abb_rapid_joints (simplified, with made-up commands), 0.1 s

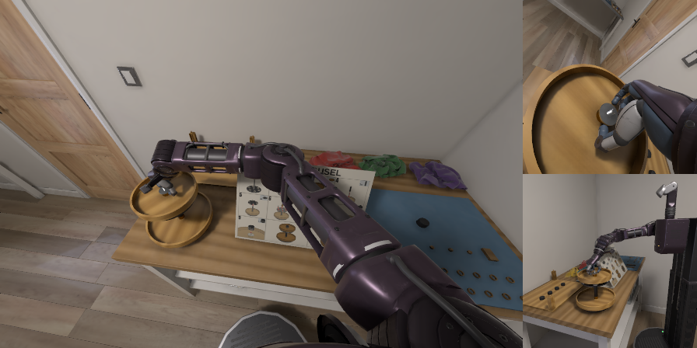R joints 81 1 -88 72 62 -57 35, 553 175 192, -1 2 -100, 74 67 0, 27, tips 14 11 91, 13 65 92, 5 37 55, -9 36 49, -18 34 44. Torso joints 750. Base. Head -16 46. Camera 129 -23 633, 67 -19 -72, -28 -96 0
MoveAbsJ [81.5,0.9,-87.6,71.7,61.8,-57.1,34.9], v10, fine, tool0;
g_MoveTo 27.2;
Set_thumb [13.7,11.4,91.0];
Set_index [13.2,65.4,91.5];
Set_middle [5.3,37.0,55.4];
Set_ring [-8.6,35.7,48.7];
Set_little [-18.2,34.3,44.3];
Set_torso [750.1];
Set_base [0.0,0.0,0.0];
Set_head [-16.0,45.8];

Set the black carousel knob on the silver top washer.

g_MoveTo 29.0;
Set_thumb [12.8,11.0,90.9];
Set_index [12.8,68.4,91.0];
Set_middle [5.3,36.4,61.0];
Set_ring [-8.6,33.7,53.4];
Set_little [-18.1,33.3,48.0];
Set_head [-16.2,45.9];
